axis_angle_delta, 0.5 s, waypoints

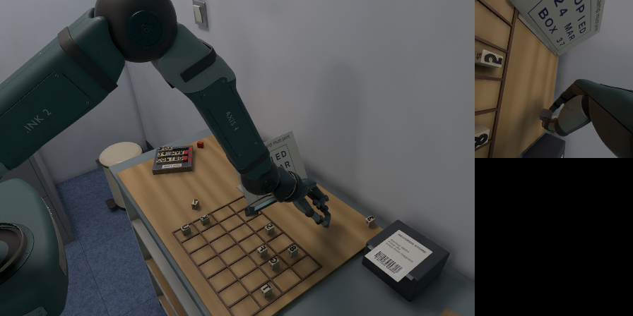R 668 -109 64, 33 -57 -75, 81 58 -8, 8, tips 15 31 124, 15 63 126, 7 44 72. Base. Camera 207 -482 655, 43 69 -58, 82 -57 -6

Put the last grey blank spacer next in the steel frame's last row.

position: -13.5 14.8 1.7; rotation: -0.01 0.03 1.00 15.7; gripper: 0.5; thumb: 0.0 0.2 -0.1; index: 0.0 -0.2 -0.1; middle: 0.0 0.0 0.0
base: 0.0 0.0 0.0
